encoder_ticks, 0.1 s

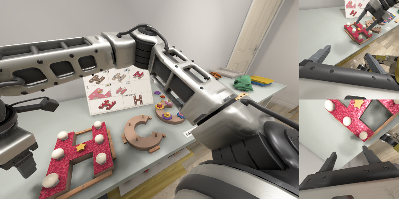R joints 114 11 -97 102 -84 69 150, 407 81 165, 29 25 -93, -79 -49 -37, 80. L joints 5 57 40 117 -67 97 -30, 348 326 221, 41 -72 -56, -87 -50 0, 110. Torso joints 289. Base. Head -44 32. Camera 105 -62 405, 61 -59 -52, -70 -72 0
3349,2168,948,3204,1090,2832,3755,80,2105,2699,2505,3382,1288,3157,1708,110,289,0,0,2048,1546,2407

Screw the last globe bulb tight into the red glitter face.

3364,2185,957,3236,1035,2798,3712,80,2105,2699,2505,3382,1288,3157,1708,110,289,0,0,2048,1545,2406
